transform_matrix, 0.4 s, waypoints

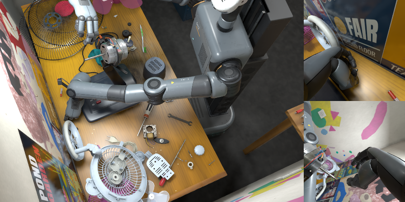R 598 44 520, 32 49 -81, -38 85 36, 39, tips 17 19 124, 26 75 124, 6 75 124, -13 41 67. L 769 91 -1, 26 -22 -94, -31 -94 13, 0, tips 17 -35 108, 25 -57 109, 6 -44 75, -13 -40 67. Base. Camera 537 655 1384, -12 -36 -93, -98 22 4
right matrix: -0.867 -0.383 0.318 0.598 -0.195 0.849 0.491 0.044 -0.458 0.364 -0.811 0.520; gripper: 0.039; thumb: 0.017 0.019 0.124; index: 0.026 0.075 0.124; middle: 0.006 0.075 0.124; ring: -0.013 0.041 0.067
left matrix: 0.915 -0.305 0.264 0.769 -0.252 -0.943 -0.217 0.091 0.315 0.132 -0.940 -0.001; gripper: 0.000; thumb: 0.017 -0.035 0.108; index: 0.025 -0.057 0.109; middle: 0.006 -0.044 0.075; ring: -0.013 -0.040 0.067
base: 0.000 0.000 0.000

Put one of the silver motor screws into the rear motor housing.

right matrix: -0.868 -0.382 0.317 0.599 -0.195 0.849 0.491 0.043 -0.457 0.364 -0.812 0.520; gripper: 0.040; index: 0.026 0.074 0.125
left matrix: 0.916 -0.306 0.261 0.769 -0.253 -0.942 -0.219 0.089 0.313 0.135 -0.940 -0.003; thumb: 0.018 -0.040 0.107; index: 0.025 -0.051 0.109; middle: 0.006 -0.043 0.076
